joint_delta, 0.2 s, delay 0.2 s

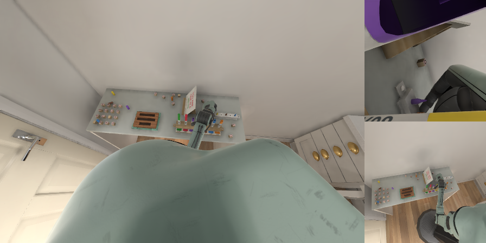R joints 56 0 113 -7 -59 -37, 354 -471 31, -21 -54 -81, 87 -48 10, 1, tips 19 41 148, 22 69 150, 8 53 86, -13 49 76. Torso joints 664. Base. Head -33 62. Camera 84 -35 775, 39 -25 -88, -54 -84 0

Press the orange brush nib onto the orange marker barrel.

R500506518503477496499t501504499i501496499m500500494r500501495 B500500500
